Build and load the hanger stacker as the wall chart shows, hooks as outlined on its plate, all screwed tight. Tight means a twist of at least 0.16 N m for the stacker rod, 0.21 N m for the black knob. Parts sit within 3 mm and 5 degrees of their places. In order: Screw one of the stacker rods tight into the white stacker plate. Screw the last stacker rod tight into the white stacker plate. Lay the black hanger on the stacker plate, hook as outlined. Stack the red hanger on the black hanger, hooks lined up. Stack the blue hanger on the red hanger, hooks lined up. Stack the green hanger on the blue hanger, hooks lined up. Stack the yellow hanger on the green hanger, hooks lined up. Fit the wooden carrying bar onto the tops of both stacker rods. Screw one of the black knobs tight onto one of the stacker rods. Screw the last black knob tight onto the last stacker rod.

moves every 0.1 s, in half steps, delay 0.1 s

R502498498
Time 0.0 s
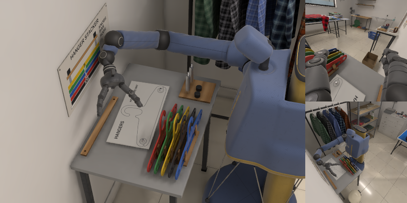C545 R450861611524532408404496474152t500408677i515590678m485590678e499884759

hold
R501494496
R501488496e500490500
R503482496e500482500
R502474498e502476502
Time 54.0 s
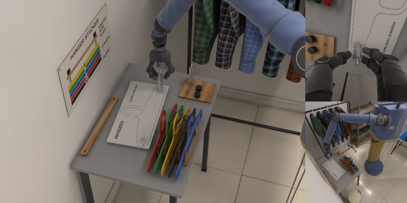C545 R496899703500600500400500507028t500475676i515527678m485524678e546721654

R502496502498394500500
R502498502500394502500m500499500
R500498500500396502500
R500496500500398500500
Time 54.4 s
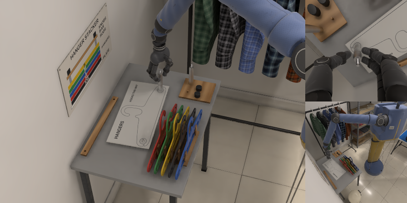C545 R496899704500600500425500434029t500474676i515525678m485525678e542720651

R500496500500398500500
R500496500500398500500
R498496500500400500500
R498496500500400500500
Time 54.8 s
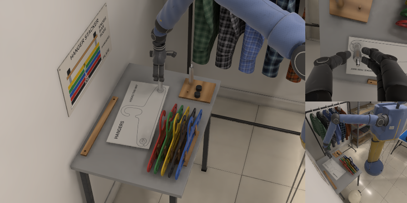C545 R495898704500600500492500400029t500474677i515525678m485525678e538721648

R500498498500400500500
R501498496500400500500
R501496496498398502500
R501494496498400500500
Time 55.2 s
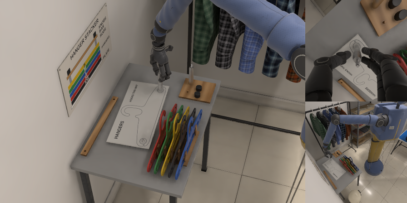C545 R494899704500600500562500422028t500474677i515525678m485525678e535721646

R501496496500398500500
R503496496500400502500
R503496496500398502500
R503496496500398500500
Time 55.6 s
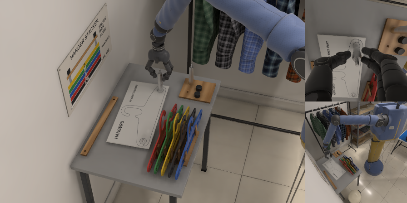C545 R494899703500600500599500485028t500474677i515525678m485525678e533721643

R503496496500398500500
R505496497500400500500
R505496497498398500500
R504498499498400500500
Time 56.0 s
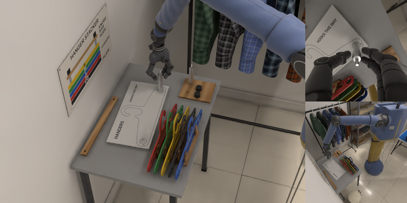C545 R494898703500600500582500558028t500474677i515525678m485525678e530721640

R506498499500398500500
R506496499500398500500
R504496499498400502500
R506496501498398502500
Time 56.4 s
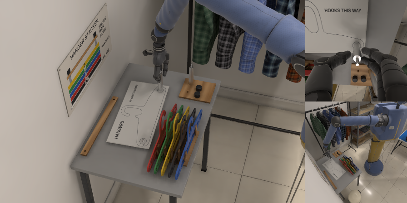C545 R495899702501600500520500598028t500474677i515525678m485525678e527722638

R508496501500398500500
R506496501500398500500
R506498501500418500500
R504498501500456500500
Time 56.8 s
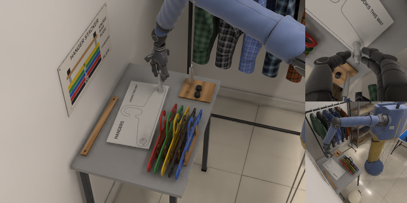C545 R495898703500600500448500585028t500474677i515525678m485525678e524723635

R502496498
hold
hold
hold
hold
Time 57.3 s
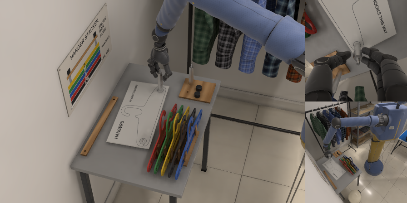C545 R496899703500600500432500574028t500474677i515525678m485525678e523724635

R502496500
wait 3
Rt500505500i500495500m500495500
hold
Rt500505500i500495500m500495500
R504496499500502500500t500505500i500501500m500495500
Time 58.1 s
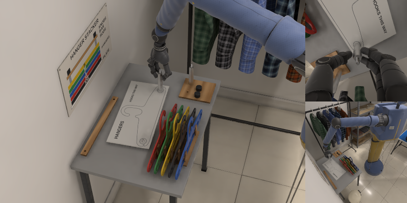C545 R496898703500600500432500574021t500478676i515522678m485521678e523724635

R504496499500504500500t500505500i500501500m500495500
R502496498500506500500t500505500m500495500
R502496500500516500500t500499500m500495500
R502498500500532502500t500503499i500497499m500498499
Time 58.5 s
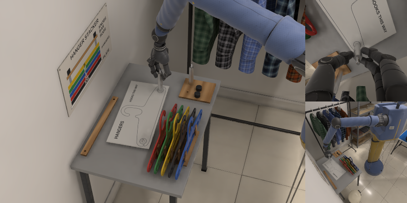C545 R496898703501600500436500576016t500482677i515523679m485516678e523724635

R500498498500562502500t500510496i500492497m500495497
R498498498500588500500t500513495i500490497m500493497
R498498498500600500500t500513495
R498496500502602500500t500514494i500490497m500494498
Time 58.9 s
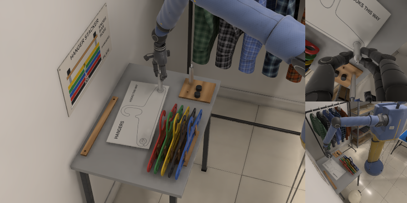C545 R496898702500600500480500598012t500482677i515521678m485513677e525723636

R496496501502604500500t500516493i500489496m500493497
R495496503502604500500
R495496503502604500500
R497496506502602500500m500494498
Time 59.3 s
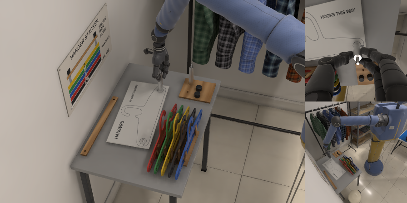C545 R495899702500600500555500584011t500482676i515520678m485512676e528722639

R499496508502604500500
R499496508502604500500
R501496510502604500500
R502496510502604500500
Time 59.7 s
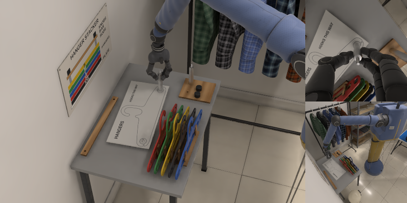C545 R494899702500600500597500522011t500483676i515521678m485512677e530722641

R504496511502602500500e519516519
R506496511502604500500
R509496509502604500500
R511496510502604498500
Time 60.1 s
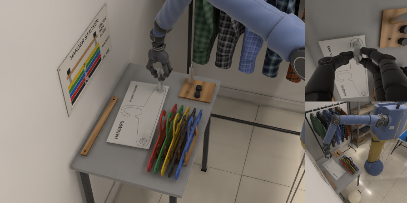C545 R493899703500600500586500449011t500483676i515521678m485512677e534721644

R511498508500604498500
R513498506500606500500
R514496504502604500500
R514496502502604498500
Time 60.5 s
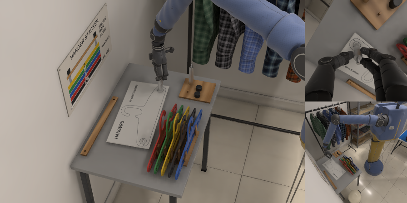C545 R493899704499600499526500403011t500483676i515521678m485512677e537721647

R514498500500604498500
R514498500500604498500
R514496498500602498500
R513498496500604498500
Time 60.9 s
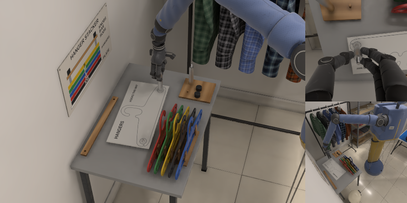C545 R494899705500600500452500412011t500483676i515521678m485512677e540721649

R513498494500604498500
R511496492500604500500i500487496
R507498491500604500500
R505498491500604498500
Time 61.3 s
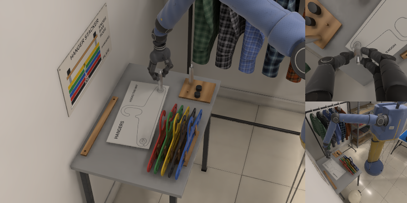C545 R496899705499600500404499471011t500484676i515522678m485513677e543720652

R503496490500604498500e516524514
R501498490500602500500e516524514
R499498492500606500500
R499496492500604500500
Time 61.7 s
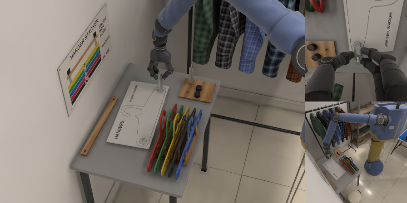C545 R496899704500600500411500546011t500484676i515522678m485513677e548721655

R497496493500568500500
R497498495500526500500
hold
hold
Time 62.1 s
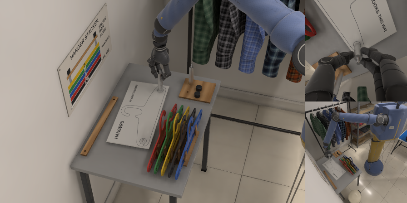C545 R496899703500600500437500577011t500484676i515521678m485512677e551722657

R500496498500500500500
hold
hold
hold
R500496498
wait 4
R498496498500498500500t500507497i500493498m500497499
R498496498500494500500t500501500i500499500m500499500
R499496496500488500500t500499500i500502500m500502500
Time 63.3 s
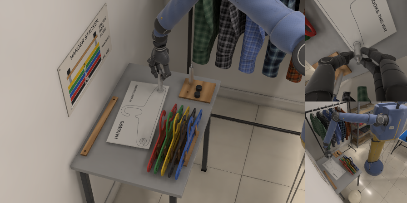C545 R496899703500600500436500577011t500483676i515522678m485512677e551722657

R499498496500476500500t500498500i500503500m500503500
R500498498498444500500t500497500i500504500m500505500
R500498500498412500500t500493500i500505500m500510501
R500498500500396500500i500503500m500511501
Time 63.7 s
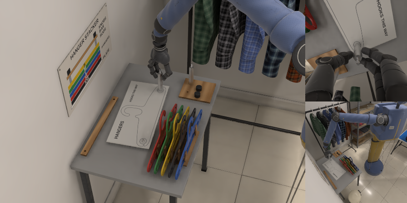C545 R496899703500600500421500562017t500480677i515525678m485515677e549722656

R504496501500396500500i500499500m500510501
R504494503500396500500i500497500m500504500
R502496502500398502500m500500501
R502498502500396500500m500498500
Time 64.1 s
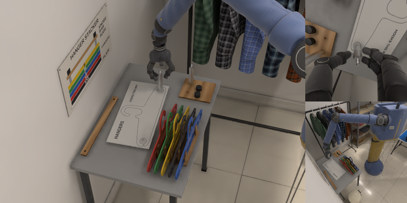C545 R496899704500600500401500489030t500474677i515526678m485526678e545721653

R502498502500396500500
R500496500498396500500
R500496500498398500500
R500496500500398500500
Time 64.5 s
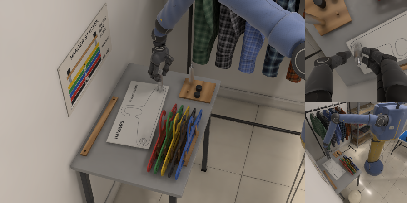C545 R496899704500600500437500422028t500474677i515525678m485525678e541721650

R500496500500396502500
R498496500500396502500
R500496500500398500500
R500498498500398500500
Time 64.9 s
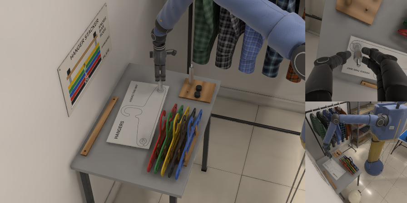C545 R495899704500600500509500400028t500474677i515525678m485525678e538721648

R498498498500396500500
R499496496500396502500
R501494496500396502500
R503496496500396500500
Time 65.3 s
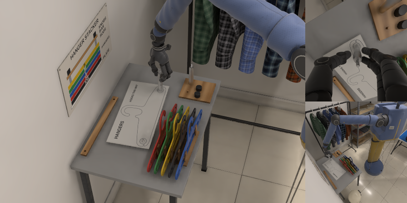C545 R494899704500600500575500434028t500474677i515525678m485525678e535721645

R503496496500396500500
R501496496498396500500
R503496496498396500500
R505498497500396500500
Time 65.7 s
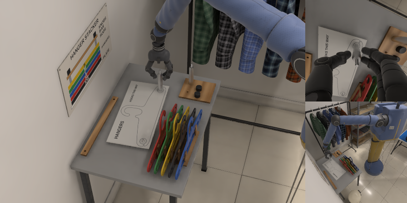C545 R494899703500600500600500506028t500474677i515525678m485525678e532722643

R505496497500394502500
R505496495500398502500
R507496497500396500500
R506496499500396500500
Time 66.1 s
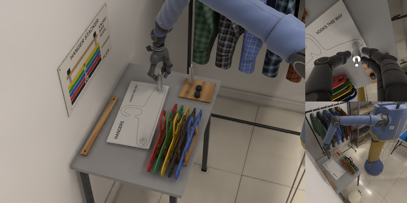C545 R494899703500600500567500574028t500474677i515525678m485525678e529722640

R504496501498396500500
R504498499498396500500
R506498501500396500500
R508496501500398500500
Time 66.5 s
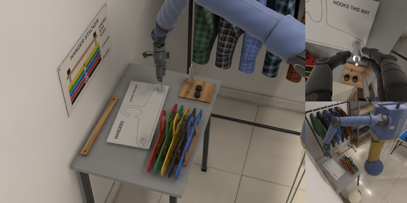C545 R495899702500600500496500600028t500474677i515525678m485525678e526723637

R506496499500400500500
R504496499500430500500
R504496501498472500500
hold
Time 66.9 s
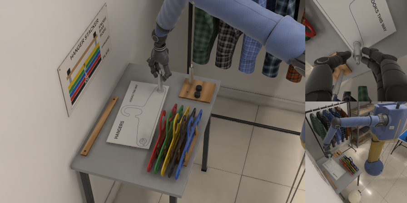C545 R496899703500600501435500576028t500474677i515525678m485525678e524724635

hold
Rt500503500i500498500m500497500
Rt500505500i500495500m500495500
R502496498500502502500t500505500m500495500
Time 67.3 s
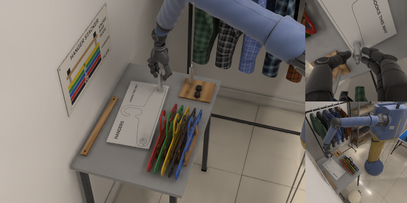C545 R496899703501600500433501574027t500475677i515524678m485524678e524724635

Rt500505500i500495500m500495500
R502498498500504500500t500505500i500501500m500495500
R504498499500506500500t500501500m500495500
R502498498500516500500t500499500m500495500
